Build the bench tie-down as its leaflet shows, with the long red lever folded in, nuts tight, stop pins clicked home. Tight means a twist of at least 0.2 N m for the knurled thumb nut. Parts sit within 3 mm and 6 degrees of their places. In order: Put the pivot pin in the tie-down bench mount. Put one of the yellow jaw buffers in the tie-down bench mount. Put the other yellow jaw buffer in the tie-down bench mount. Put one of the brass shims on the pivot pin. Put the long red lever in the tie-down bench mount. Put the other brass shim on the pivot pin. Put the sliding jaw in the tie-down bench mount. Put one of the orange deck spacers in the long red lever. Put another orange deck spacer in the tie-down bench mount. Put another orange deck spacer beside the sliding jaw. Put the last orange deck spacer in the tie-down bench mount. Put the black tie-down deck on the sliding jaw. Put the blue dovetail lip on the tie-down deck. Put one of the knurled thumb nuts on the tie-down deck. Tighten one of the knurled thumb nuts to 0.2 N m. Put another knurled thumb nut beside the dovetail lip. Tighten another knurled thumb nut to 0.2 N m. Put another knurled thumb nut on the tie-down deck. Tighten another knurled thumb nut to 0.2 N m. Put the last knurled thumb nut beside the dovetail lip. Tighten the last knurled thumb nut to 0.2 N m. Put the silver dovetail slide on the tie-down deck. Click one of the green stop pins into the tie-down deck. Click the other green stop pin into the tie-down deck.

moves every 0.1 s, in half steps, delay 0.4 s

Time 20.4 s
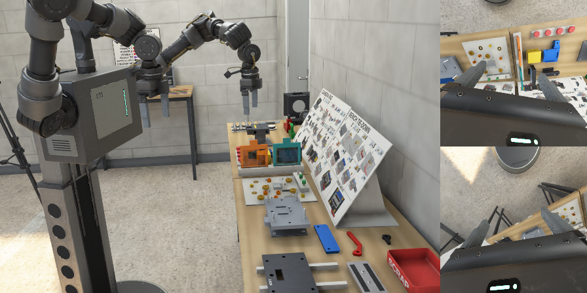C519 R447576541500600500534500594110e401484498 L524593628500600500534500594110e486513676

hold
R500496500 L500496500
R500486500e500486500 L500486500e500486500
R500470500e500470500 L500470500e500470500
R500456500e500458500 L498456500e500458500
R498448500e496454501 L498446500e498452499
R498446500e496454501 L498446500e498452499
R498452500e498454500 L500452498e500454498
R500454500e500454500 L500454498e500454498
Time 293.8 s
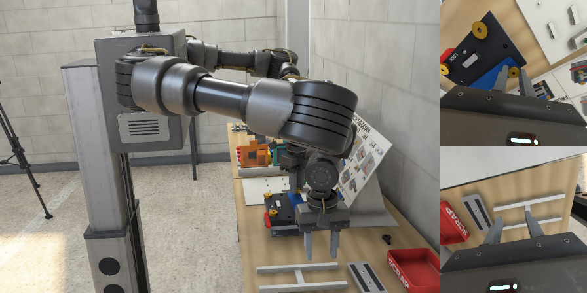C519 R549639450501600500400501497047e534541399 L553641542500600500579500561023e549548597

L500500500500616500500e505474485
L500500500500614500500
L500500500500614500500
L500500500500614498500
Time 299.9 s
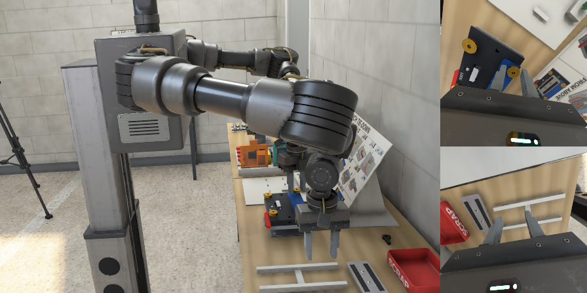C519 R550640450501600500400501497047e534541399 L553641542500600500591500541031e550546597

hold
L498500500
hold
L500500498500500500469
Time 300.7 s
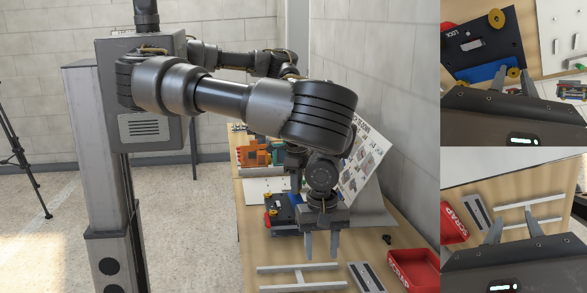C519 R549639450501600500400501497047e534541399 L552641542500600500548500588031e549548597

hold
L500500500500516500500e501492498
L500500500500556500500
L500500500500594500500
L500500500500610502500e504476493
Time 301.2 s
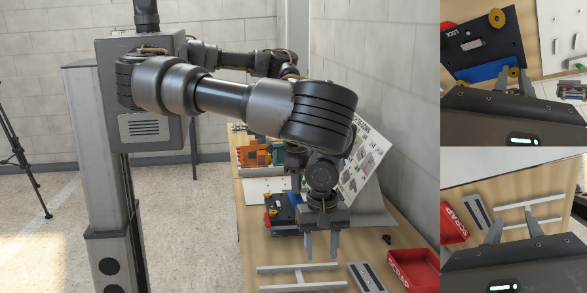C519 R550639450501600500400501497047e534541399 L553641542500600500547500588022e549548597

L500500500500614500500
L500500500500614500500
L500500500500614500500e505474485
L500500500500614500500
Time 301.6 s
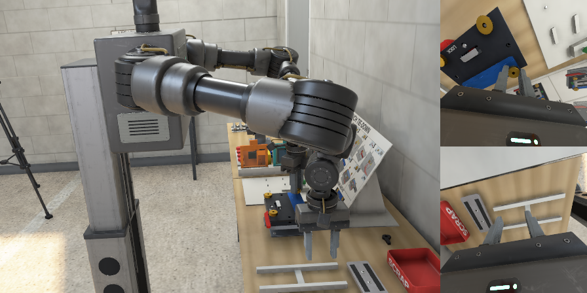C519 R549639450501600500400501497047e534541399 L553641542500600500574500567022e550546596

L500500500500614500500
L500500500500614500500
L500500500500612500500e503476485
L500500500500614500500
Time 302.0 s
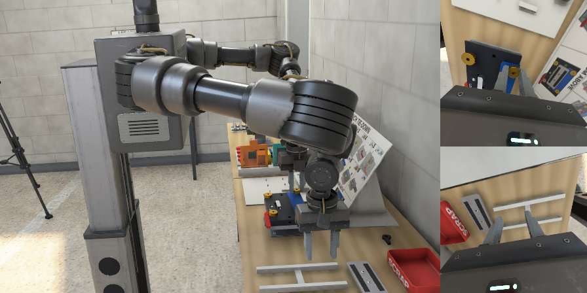C519 R549639450501600500400501497047e534541399 L553641542500600500600500495022e551541594

L500500500500614500500
Re500500500 L500500500500614500500e501490494
L500500500500614500500
Re500500500 L500500500500614500500e500498498
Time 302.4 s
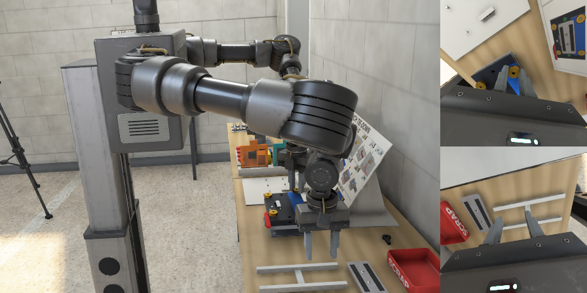C519 R549639450501600500400501497047e534541399 L553641542500600500567500426022e551536592

Re500500500 L500500500500614500500e500502500
L500500500500614500500
Re500500502 L500500500500614500500e500502502
L500500500500614500500
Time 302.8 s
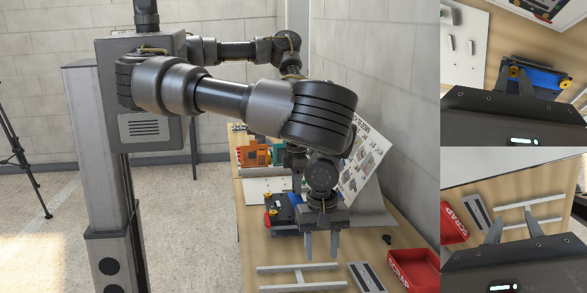C519 R550640450501600500400501497047e534541399 L553641542500600500495500400022e551533590

Re500500502 L500500500500614500500e499506506
L500500500500614500500
Re500500500 L500500500500614500500e500496498
Re500500500 L500500500500614500500e500500502
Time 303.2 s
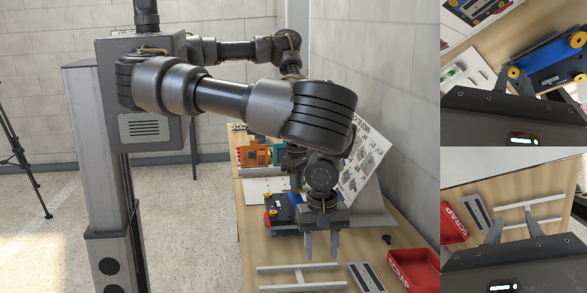C519 R549639450501600500400501497047e534541399 L553641542500600500426500433022e551533589

L500500500500614500500
Re500500502 L500500500500614500500e501502504
L500500500500614500500
L500500500500614500500
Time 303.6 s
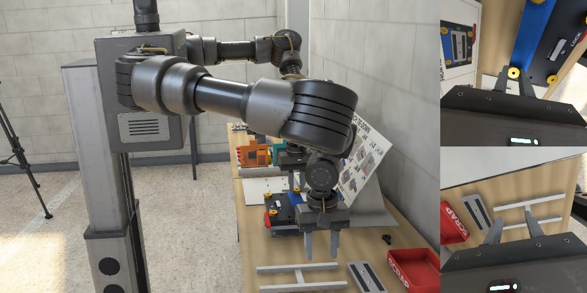C519 R550639450501600500400501497047e534541399 L553641542500600500400500506022e551533589

L500500500500598500500
L500500500500558500500
hold
hold
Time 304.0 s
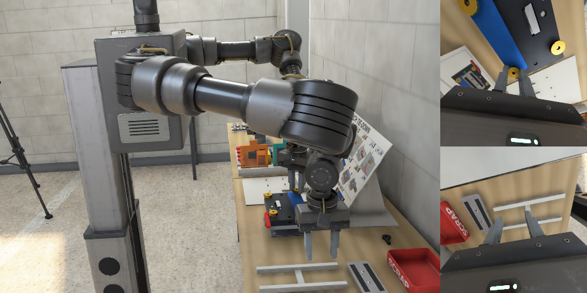C519 R549639450501600500400501497047e534541399 L553641542500600500433500574022e551533589

hold
L500500500500500500510
L500500500500500500509
hold
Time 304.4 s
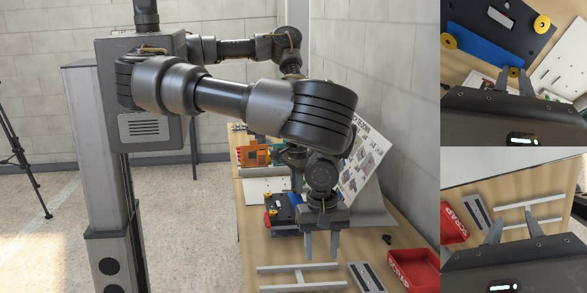C519 R549640450501600500400501497047e534541399 L553641542500600500473500596022e551530588

hold
L498500500500484500500
L498500500500444500500
L500500500500406500500
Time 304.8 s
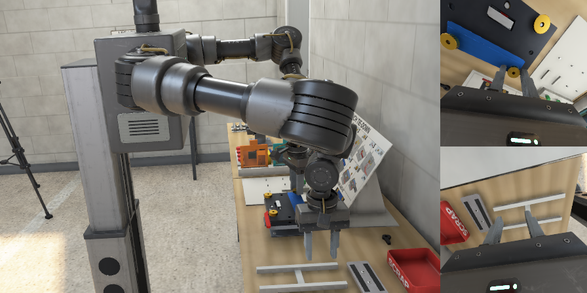C519 R549639450501600500400501497047e534541399 L553641542500600500473500596032e551530588

L500500502500390500500
L500500500500388500500
L500500500500386500500
L500500500500386500500
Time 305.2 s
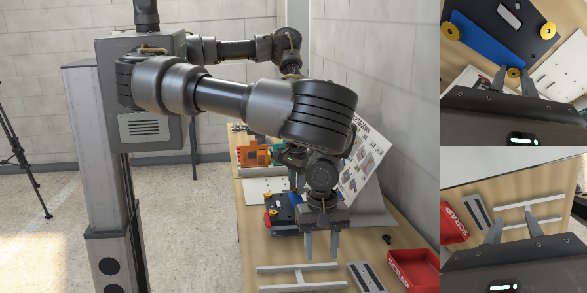C519 R549639450501600500400501497047e534541399 L552641542500600500450500587031e551531588

L500500500500386500500
L498500500500386500500
L500500500500386500500
L500500500500388500500e497516507
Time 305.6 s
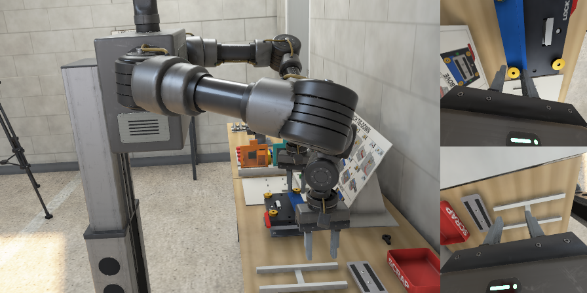C519 R550639450501600500400501497047e534541399 L553641542500600500404500526031e551537592

L500500500500388500500
L500500500500388500500
L498500500502386500500
L500500500502386500500e497516505
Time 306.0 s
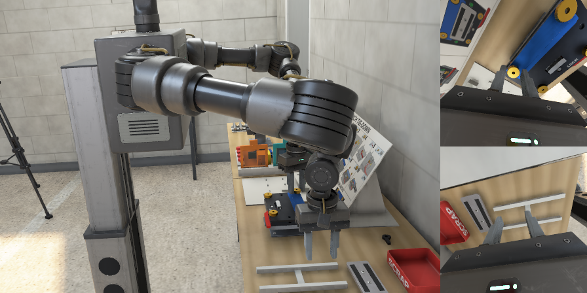C519 R550639450501600500400501497047e534541399 L553641542500600500413500450031e550542595

L500500500500386500500e500500500
L500500500500386500500
L500498500500386500500e500504498
L498500500500386500500e501498496
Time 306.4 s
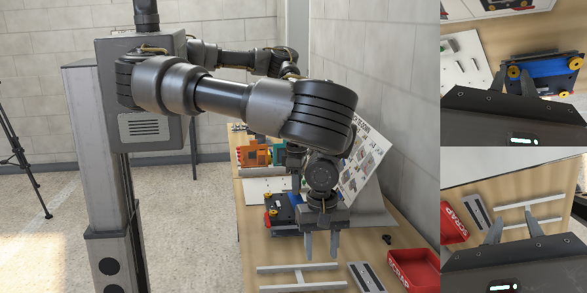C519 R549639450501600500400501497047e534541399 L552641542500600500473500404031e550546597

L500498500500388500500
L500500500500386500500e501498496
L500500500500386500500e501498496
L500500500500386500500
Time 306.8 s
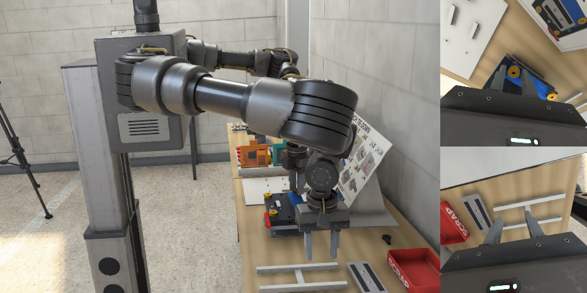C519 R549640450501600500400501497047e534541399 L553641542500600500550500413031e549547597

L498500500500386500500e500500500
L500500502500386500500e501496496
L500498500500388500500
L500500500500386500500e500500500
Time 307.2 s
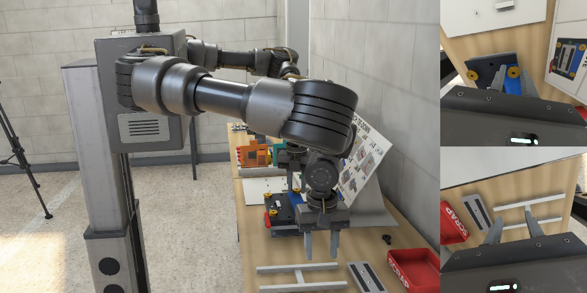C519 R550639450501600500400501497047e534541399 L553641542500600500596500473031e550546597

L500500500500386500500e500496502
L500500500500404500500
L498500500500442500500
hold
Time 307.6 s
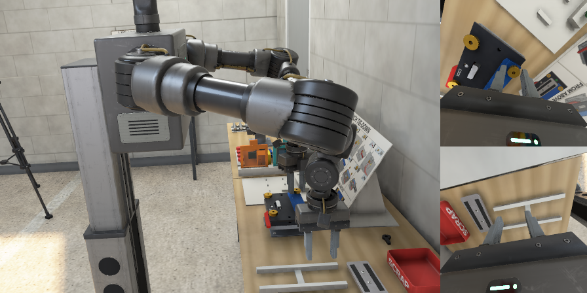C519 R550639450501600500400501497047e534541399 L552641542500600500587500549031e549547597

hold
hold
L500500500500500500469
hold
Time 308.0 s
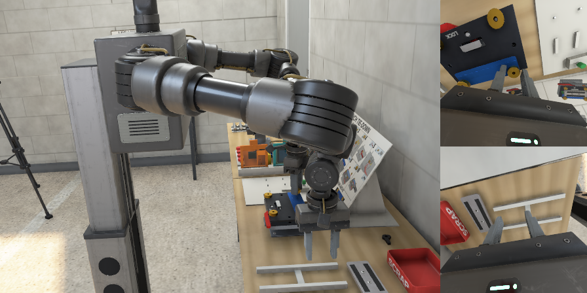C519 R550639450501600500400501497047e534541399 L553641542500600500548500588031e549548597

hold
hold
L500500500498518500500
L500500500498558500500
L500500500500594500500e504478493
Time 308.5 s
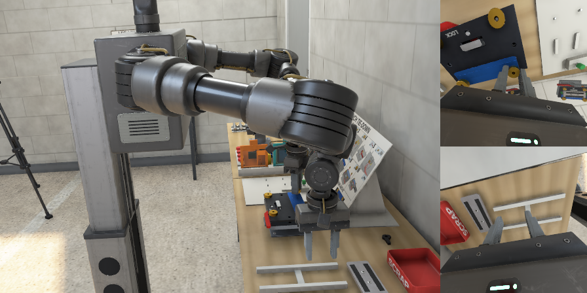C519 R549639450501600500400501497047e534541399 L553641542500600500548499588022e549548597

L500500500500610500500
L500500500500612500500
L500500500500614500500e505472486
L500500500500614500500
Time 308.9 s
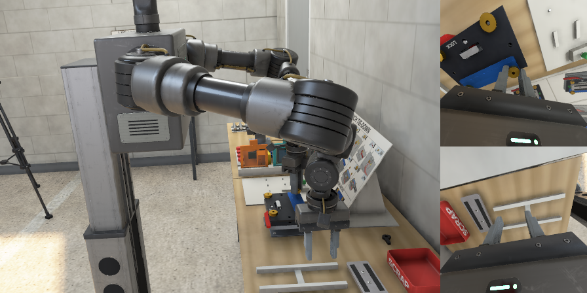C519 R549639450501600500400501497047e534541399 L553641542500600500568500573022e549547597

L500500500500614500500
L500500500500614500500
L500500500500614500500
L500500500500614500500e503472485
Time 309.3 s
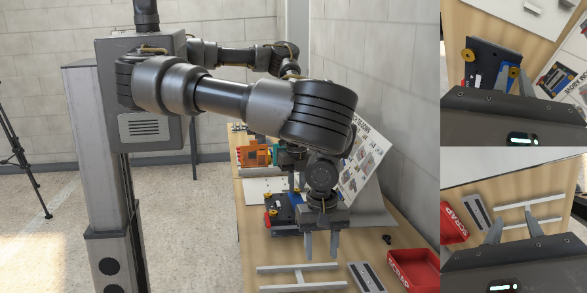C519 R549639450501600500400501497047e534541399 L553641542500600500600500504022e550542595

L500500500500614500500
L500500500500614500500
Re500500502 L500500500500614500500e501492494
L500500500500614500500
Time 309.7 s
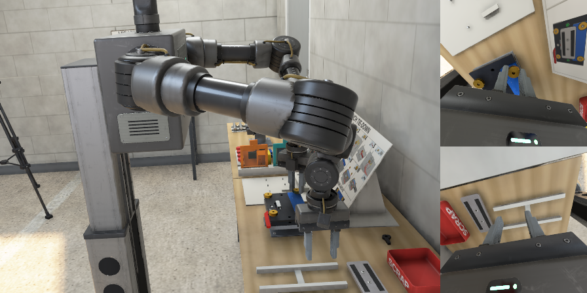C519 R549639450501600500400501497047e534541399 L553641542500600500573500432022e551538593

Re500500500 L500500500500614500500e500500500
L500500500500614500500
Re500500502 L500500500500614500500e500500502
Re500498500 L500500500500612500500e499504506
